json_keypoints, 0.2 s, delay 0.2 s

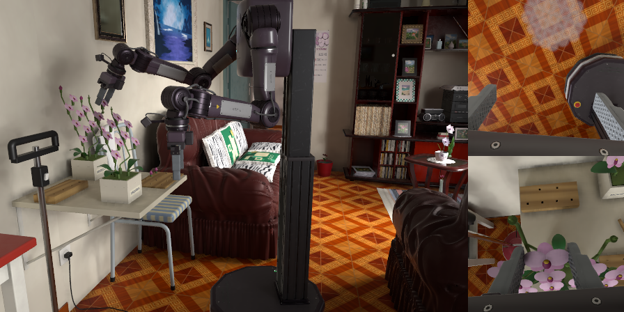R 674 -16 413, 48 -14 -87, -28 -96 0, 47. L 342 440 252, 0 0 -100, 0 -100 0, 110. Base. Camera 246 1493 542, -6 -97 -23, -100 6 0
{"right": {"points": [616.9, 0.6, 517.5, 683.6, 16.1, 413.4, 664.8, -48.7, 413.5]}, "left": {"points": [342.5, 439.9, 372.4, 342.3, 374.7, 252.5, 342.3, 504.7, 252.3]}, "base": [0.0, 0.0, 0.000]}

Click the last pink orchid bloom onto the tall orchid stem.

{"right": {"points": [617.5, 0.8, 511.2, 683.3, 13.3, 407.0, 666.2, -45.3, 407.2]}, "left": {"points": [342.4, 440.2, 372.2, 342.2, 375.0, 252.3, 342.2, 505.0, 252.1]}}
